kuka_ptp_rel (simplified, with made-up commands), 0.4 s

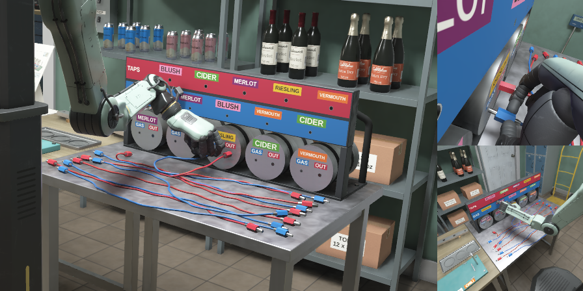R joints -16 18 80 -47 -92 111, 660 -11 44, 36 -12 -92, -6 -99 10, 2, tips 24 40 128, 27 69 130, 8 54 76, -13 52 68. Torso joints 704. Base. Camera -859 -987 558, 82 51 -25, 54 -84 7

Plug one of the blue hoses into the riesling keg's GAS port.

PTP_REL {A1 0.20, A2 -0.61, A3 1.46, A4 0.23, A5 0.97, A6 -2.09}
GRIP(0.6)
